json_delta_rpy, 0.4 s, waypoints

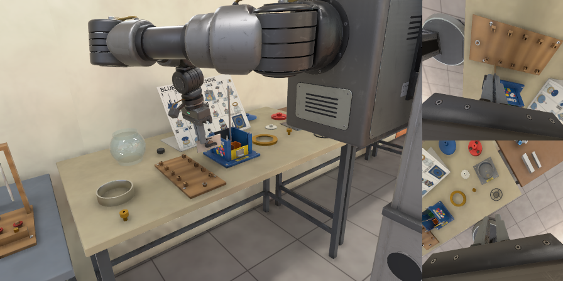R 424 -401 383, 19 -8 -98, -34 -94 1, 14. L 490 186 146, 1 -15 -99, 100 1 1, 3. Base. Camera -278 620 497, 79 -48 -37, -54 -84 -7

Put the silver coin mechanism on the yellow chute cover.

{"right": {"position": {"x": 0.1, "y": -0.4, "z": -0.1}, "rotation": {"roll": 0.1, "pitch": 0.0, "yaw": 0.0}}, "left": {"position": {"x": -5.7, "y": -113.4, "z": 32.2}, "rotation": {"roll": 0.1, "pitch": 0.2, "yaw": -0.3}, "grip": 0.00}}
